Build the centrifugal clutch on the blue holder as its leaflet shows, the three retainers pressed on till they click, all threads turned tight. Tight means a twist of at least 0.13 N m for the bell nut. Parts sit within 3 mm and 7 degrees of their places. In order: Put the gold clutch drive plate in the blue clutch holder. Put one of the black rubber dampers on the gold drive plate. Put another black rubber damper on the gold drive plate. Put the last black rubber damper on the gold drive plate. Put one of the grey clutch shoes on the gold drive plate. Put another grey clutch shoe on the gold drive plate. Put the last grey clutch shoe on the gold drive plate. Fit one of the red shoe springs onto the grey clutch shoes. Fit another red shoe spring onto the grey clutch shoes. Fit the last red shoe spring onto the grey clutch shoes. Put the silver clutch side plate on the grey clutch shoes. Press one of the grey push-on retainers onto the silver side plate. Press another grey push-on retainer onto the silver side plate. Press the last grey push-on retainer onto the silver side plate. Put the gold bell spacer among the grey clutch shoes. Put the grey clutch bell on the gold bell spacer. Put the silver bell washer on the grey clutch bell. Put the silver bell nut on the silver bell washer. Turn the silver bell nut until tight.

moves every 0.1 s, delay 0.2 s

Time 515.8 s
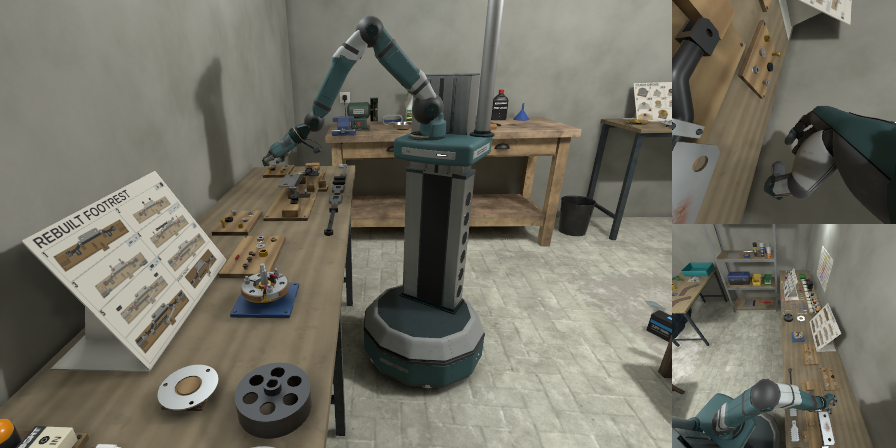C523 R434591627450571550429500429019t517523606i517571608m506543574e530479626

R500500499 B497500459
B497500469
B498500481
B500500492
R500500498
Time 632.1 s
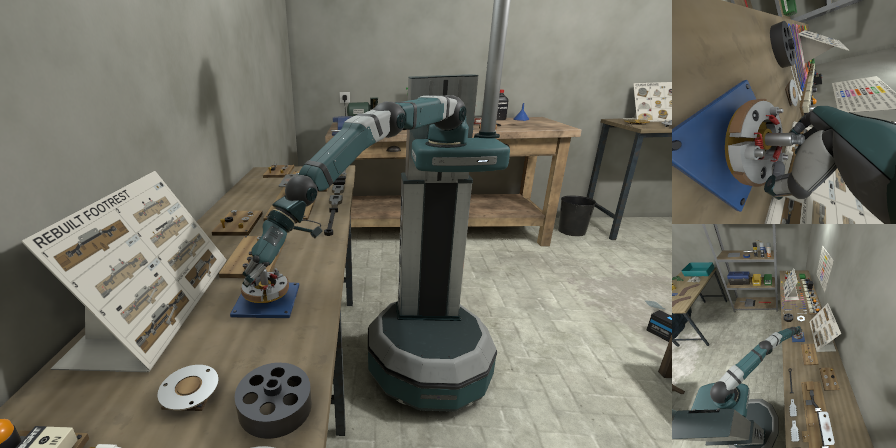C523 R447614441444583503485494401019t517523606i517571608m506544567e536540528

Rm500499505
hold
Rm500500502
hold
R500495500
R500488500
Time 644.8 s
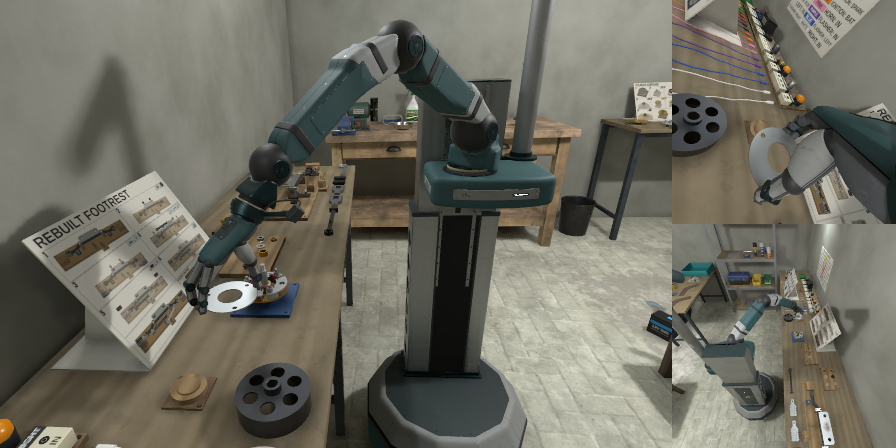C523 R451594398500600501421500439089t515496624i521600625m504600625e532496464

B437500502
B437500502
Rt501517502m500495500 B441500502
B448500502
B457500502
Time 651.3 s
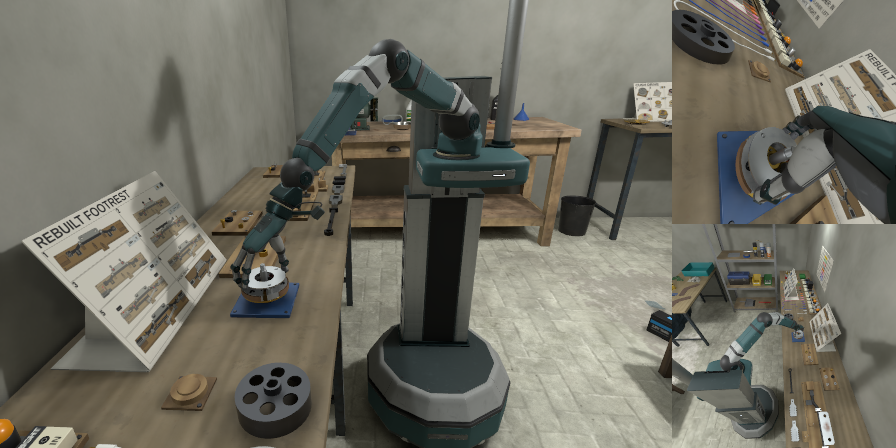C523 R457611440498600502422500437089t516496624i521600625m505600626e532503502

R498499500t499516501
R499499500
R501499500
hold
hold
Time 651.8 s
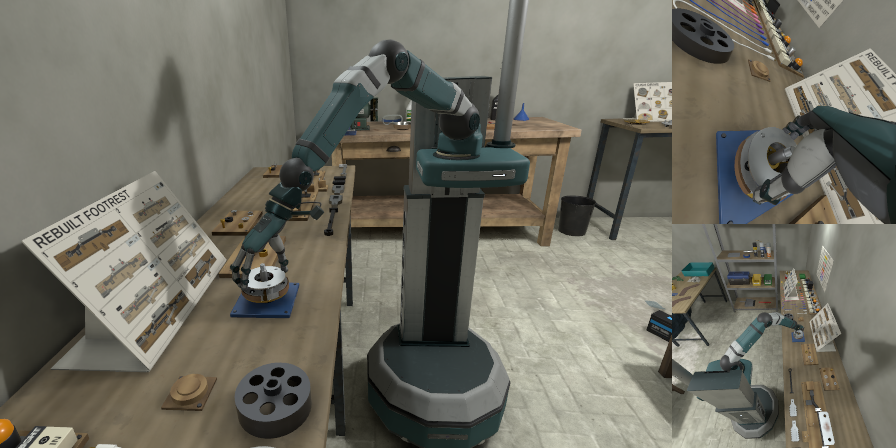C523 R456611440498600502422500437089t516496624i521600626m505600626e532503502

hold
R500501500
R500502500
hold
hold
hold
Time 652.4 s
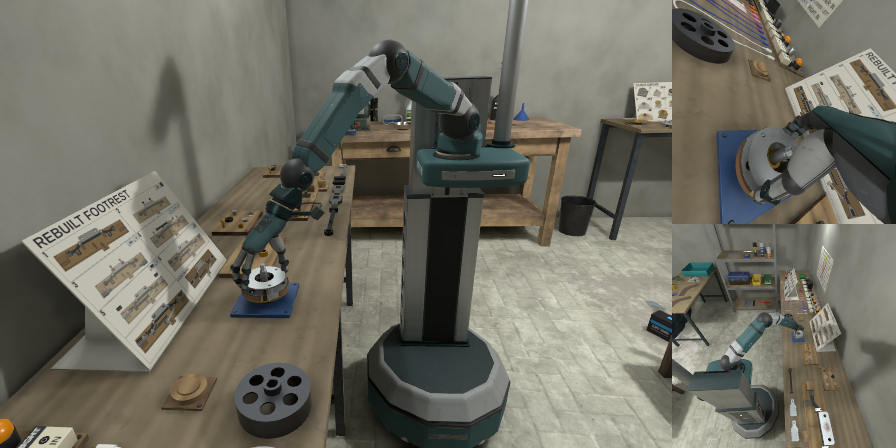C523 R456611440498600502422500437089t516496624i521600625m505600626e532503502

R500500500t500508501i499495501m500497500
Rt500499500i500499500m500499500
Rt500498500i500502500m500502500
Rt500496500i500504499m500505500
Rt500493499i500505499m500506500
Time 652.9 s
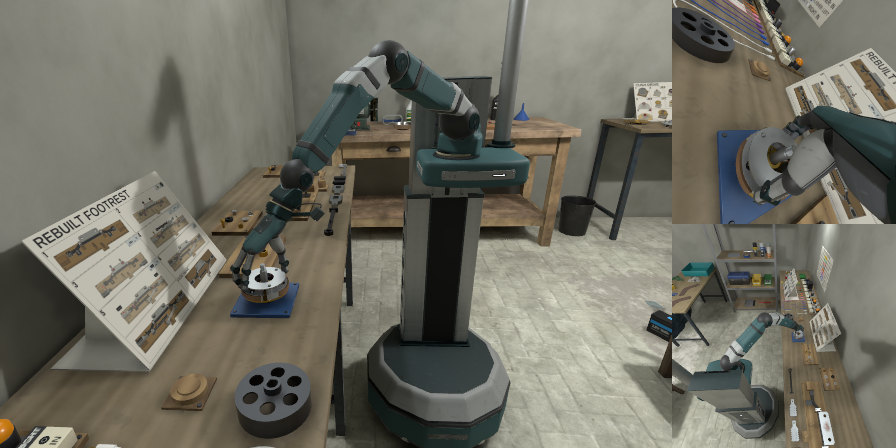C523 R456611440498600502422500437091t516494624i521600625m504600625e532503502

hold
Rt500497499
hold
Rt499501500
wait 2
R500492500
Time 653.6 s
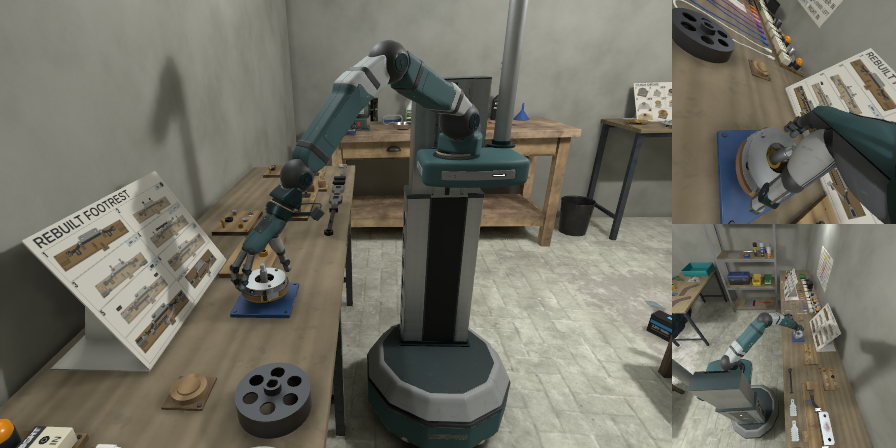C523 R456611440498600502422500437096t515488623i521606624m504606626e532503502

R500486500
R500489500
hold
R500499500
hold
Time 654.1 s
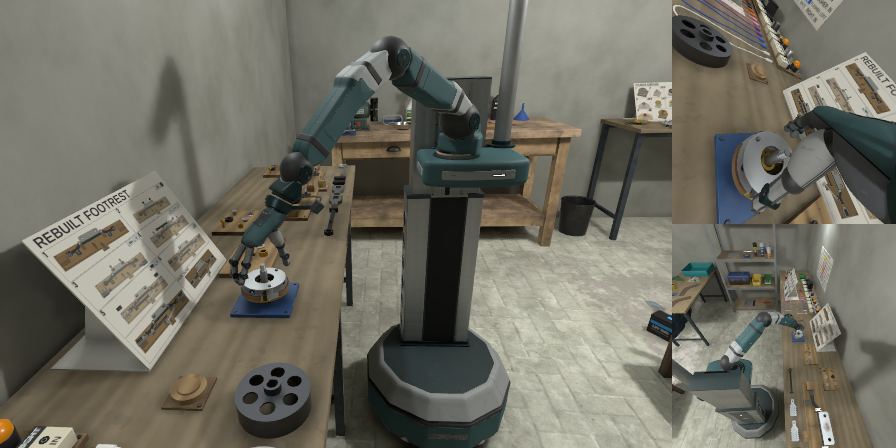C523 R456607440498600502422500437096t515488623i521606624m504606626e533501503

hold
Ri499500500m500496500
Ri497500500m500478496
Ri495500500m500452481
Ri495500500m501445458
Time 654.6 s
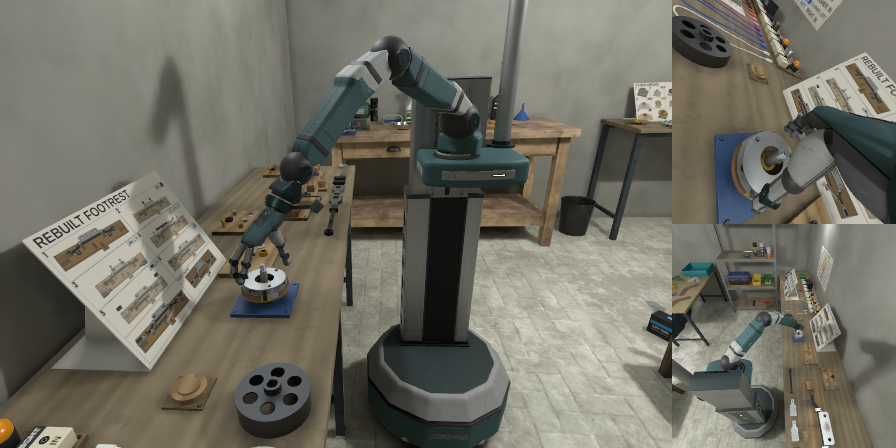C523 R456607440498600502422500437096t515488623i520606624m504599625e533501503

Rm502462455
hold
Rm501496487
R500500500m500499495
hold
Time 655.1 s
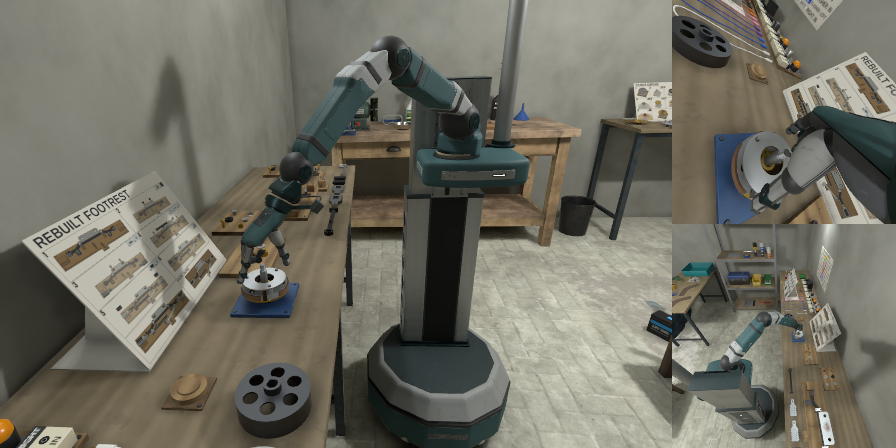C523 R456607440498600502422500437071t515488623i516604624m506544577e533501503

hold
hold
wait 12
R500486500t500513502i499492501
R500471500t500516500i499487501
R500458500t500516497i500488500
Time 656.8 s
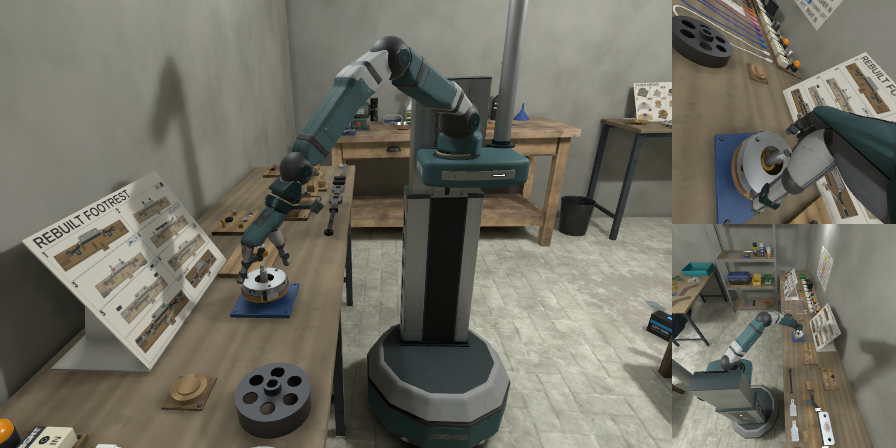C523 R456605440498600502422500437068t515490623i515602625m506544574e534500503

R500451500t500512491
R498447502500501500500t501512484i500493489
R496449507500502500500t501509486i501488482
R489459520500504499500t501511491i501489484
R481472534500507499500t501511496i502491491
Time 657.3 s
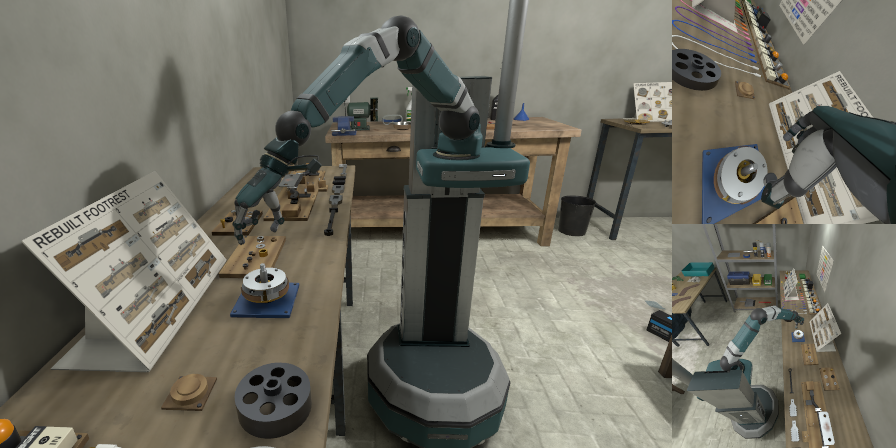C523 R456580441498600501421499438034t516514610i515582617m506544574e540488509

R475486542500509499500t501510499i501490498
R472496546499510499500t500503499i500495499
R473504547499510499500i500495500
R474510545500509500500i501496500
R479524536500507500500
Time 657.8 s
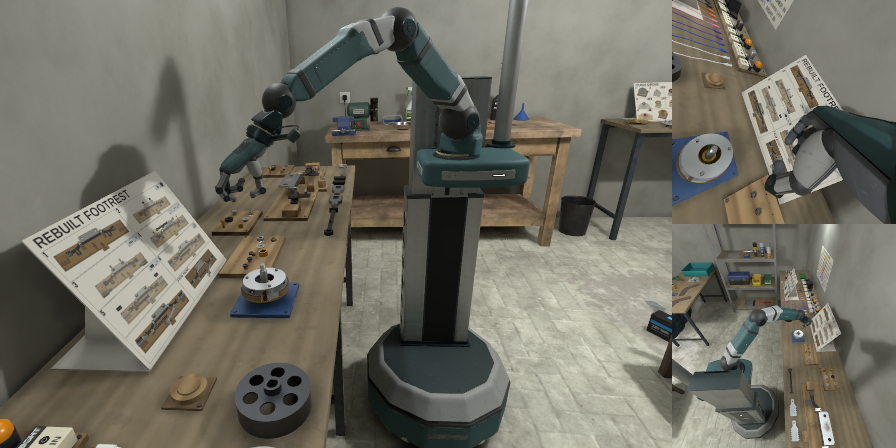C523 R443573462500600500412500452018t517524606i517570607m506544574e538485518

R485539525500505500500t500503500i500497500
R492549514500503500500t501504500
R497553505t501502500
R500553502t501503499i501496498m500500499
R500552501t500501500i500499500m500500501
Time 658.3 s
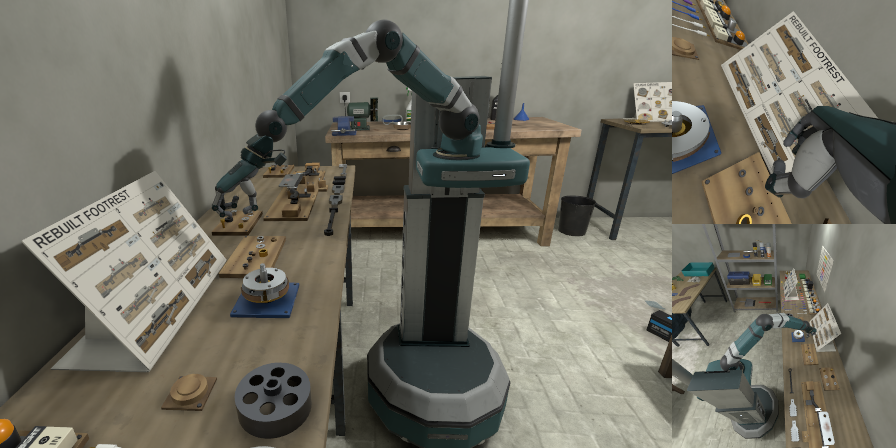C523 R436594473500600500409500459013t517526606i517566608m506544574e529494519

R500545501t500503499i501496499m500500499
R500536500t500500501i500502501m500500501
R500525500
R501516500
R501508500
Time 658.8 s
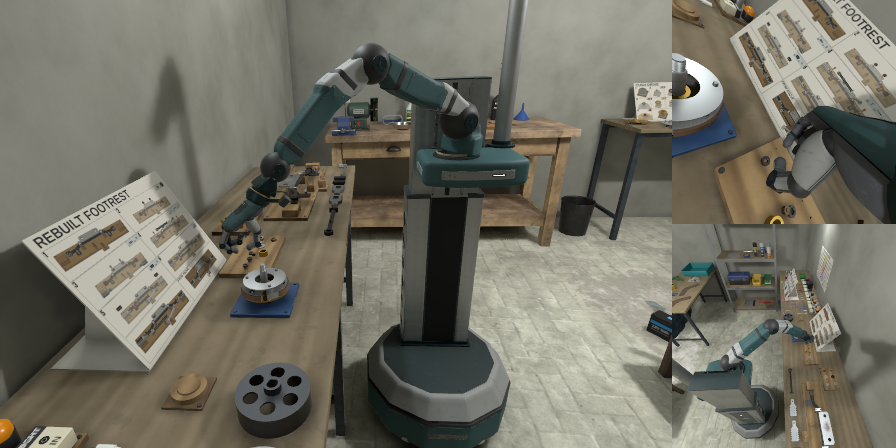C523 R436615474500600500409500459011t517528606i518565608m506543574e522505516

hold
R500500500
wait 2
R500504500
R500509500
R500511500
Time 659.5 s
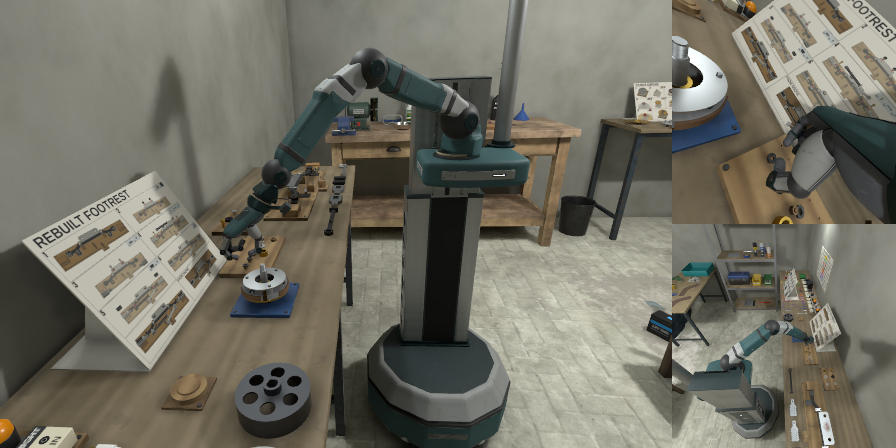C523 R436618474500600500409500459012t517528607i518566608m506544574e521507516

R500510499
R500508499
R500507500
hold
hold
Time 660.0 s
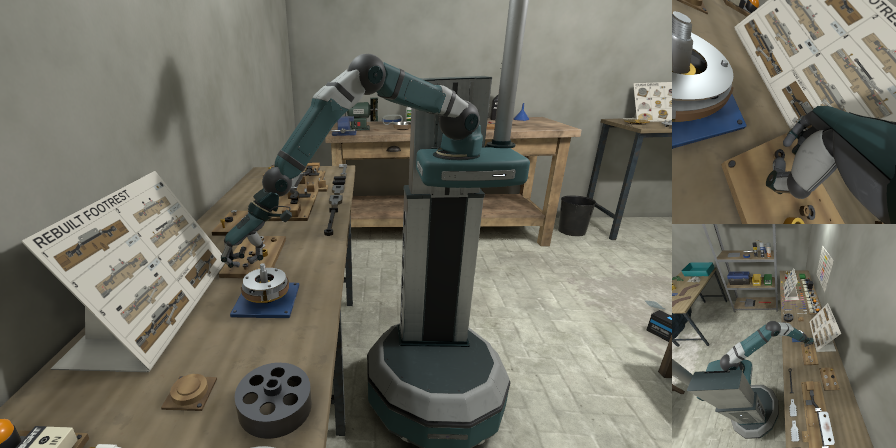C523 R436623473500600500409500459012t517528607i518566608m506544574e520510515

hold
Rt500505500i500495500
hold
Ri500495500
Rt500502500i500495500
Ri501495500
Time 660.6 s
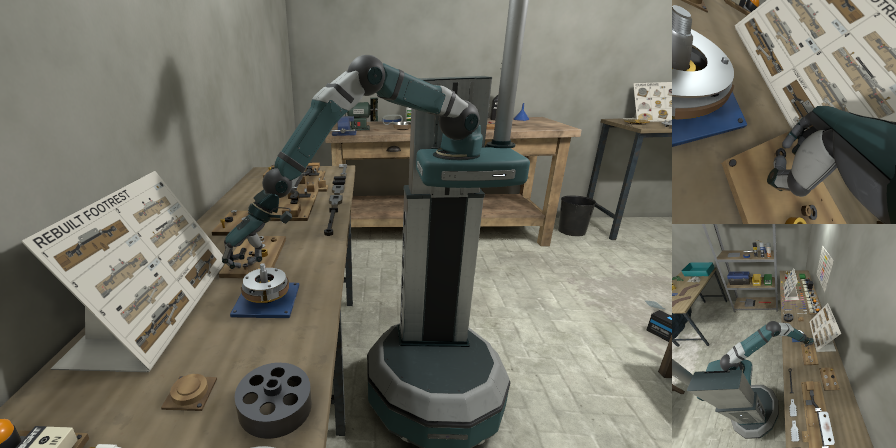C523 R436623473500600500409500459005t518532607i518562608m506543574e520510515

Rt500501500
Rt500503500i500499500
Rt500500499i500498499m500500499
Rt500501498i500497498m500500497
hold
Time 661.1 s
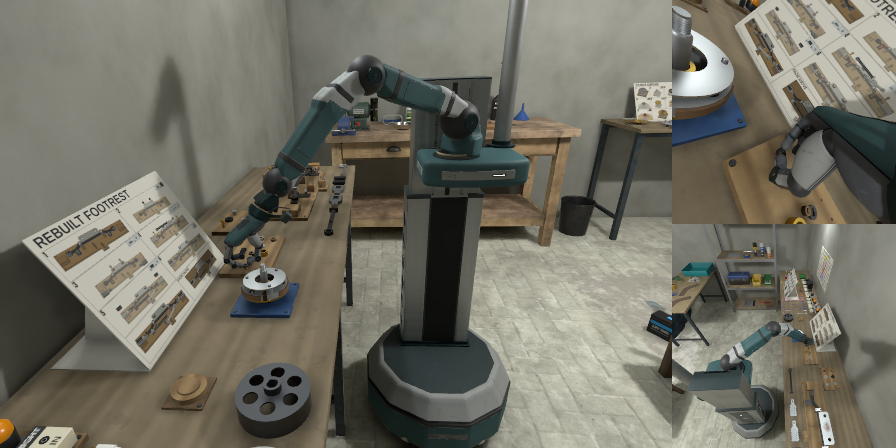C523 R436623473500600500409500459002t517534607i518559608m506543574e520510515

Rt501502499i501497499m500500497
Rm500500497
Rm500500497
Rm500500497
R500499499
